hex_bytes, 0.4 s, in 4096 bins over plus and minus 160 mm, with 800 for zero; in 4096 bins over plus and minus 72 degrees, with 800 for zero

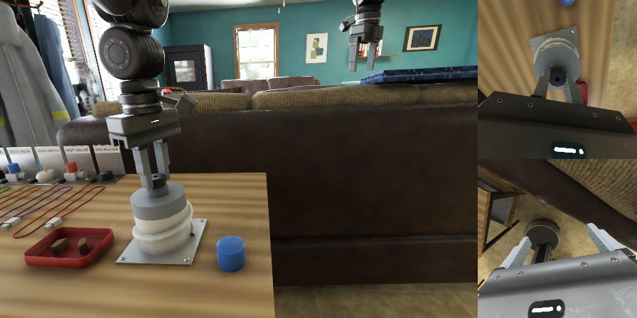R 401 -4 825, 0 100 0, 77 0 64, 110. L -163 171 403, 0 100 0, -52 0 -85, 29. Camera 311, -2 33 94, 100 5 0

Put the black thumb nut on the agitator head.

800800800800800800000800800800801800D26FF4
